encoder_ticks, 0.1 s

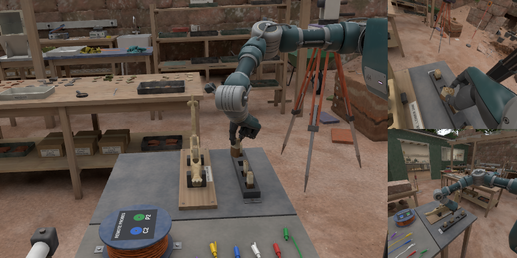R joints 93 -1 -116 70 -75 109 32, 506 -4 131, 20 -26 -94, -75 -67 3, 6, tips 16 31 124, 16 59 125, 7 45 62, -10 42 56, -22 42 51. Torso joints 777. Base. Camera 598 1024 558, 4 -94 -35, -100 -3 -4
3112,2034,730,2842,1194,3293,2413,6,16,31,124,16,59,125,7,45,62,-10,42,56,-22,42,51,777,0,0,2048

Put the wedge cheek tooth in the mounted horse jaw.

3116,2030,759,2905,1061,3304,2274,0,17,42,121,17,50,122,7,45,62,-10,42,57,-22,42,51,777,0,0,2048
